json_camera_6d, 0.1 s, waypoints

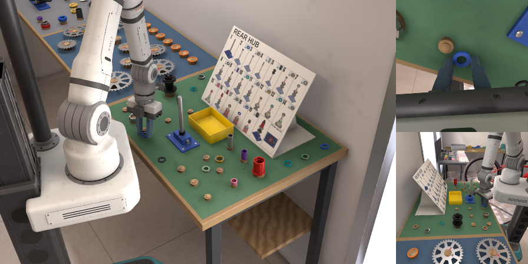R -184 2 1645, -5 87 48, 88 27 -39, 27. Camera 1023, -3 -79 -61
{"arm": {"position": [-0.184, 0.002, 1.645], "rotation": [0.466, -0.405, 0.787, 0.883, 0.267, -0.386], "gripper": 0.027}}

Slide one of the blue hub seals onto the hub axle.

{"arm": {"position": [-0.182, -0.023, 1.625], "rotation": [0.473, -0.408, 0.781, 0.880, 0.268, -0.393], "gripper": 0.021}}
